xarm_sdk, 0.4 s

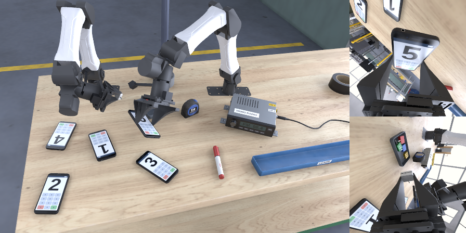R 246 -184 114, -20 84 -50, -25 45 86, 25. L 388 -78 111, 60 -19 -78, -42 76 -51, 67. Camera 1097 -57 765, -74 8 -66, 6 100 6
right.set_servo_cartesian([245.7, -184.0, 114.0, 120.3, 6.8, -162.4])
right.set_gripper_position(283)
left.set_servo_cartesian([387.6, -77.8, 111.5, -147.0, 21.9, -137.5])
left.set_gripper_position(760)

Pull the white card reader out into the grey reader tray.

right.set_servo_cartesian([240.6, -263.9, 93.5, 134.2, 14.5, -156.6])
right.set_gripper_position(169)
left.set_servo_cartesian([359.6, -103.7, 77.7, -163.7, 26.8, -148.4])
left.set_gripper_position(647)
